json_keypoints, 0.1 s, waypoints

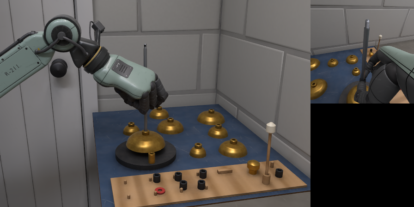R 596 -5 135, 34 41 -85, 77 -64 0, 2, tips 23 40 128, 25 69 130, 8 54 76, -13 52 67. Base. Camera 410 -749 400, 26 91 -32, 96 -27 0
{"arm": {"points": [555.9, -53.6, 236.7, 587.6, 2.3, 134.7, 604.8, -12.0, 134.7], "thumb": [22.6, 39.9, 128.3], "index": [24.9, 68.6, 130.5], "middle": [8.3, 54.2, 75.5], "ring": [-13.5, 52.0, 67.0]}, "base": [0.0, 0.0, 0.000]}

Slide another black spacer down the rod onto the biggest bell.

{"arm": {"points": [555.4, -53.7, 183.5, 588.8, 1.3, 81.7, 604.3, -11.8, 81.7], "thumb": [23.5, 47.6, 125.3], "index": [26.4, 59.9, 125.6], "ring": [-13.4, 52.0, 66.9]}, "base": [0.0, 0.0, 0.001]}
